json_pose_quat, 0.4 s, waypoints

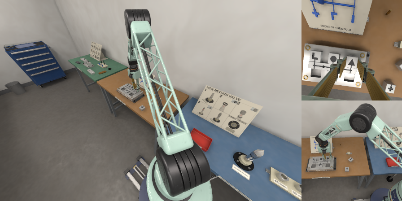R 817 -465 92, 0 -1 -100, -100 0 0, 47. Camera 36 148 819, 49 -54 -69, -74 -67 0
{"arm": {"position": [0.817, -0.465, 0.092], "rotation": [0.002, 0.707, -0.707, 0.002], "gripper": 0.047}}

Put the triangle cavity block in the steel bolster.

{"arm": {"position": [0.817, -0.465, 0.078], "rotation": [0.000, 0.707, -0.707, 0.001], "gripper": 0.038}}
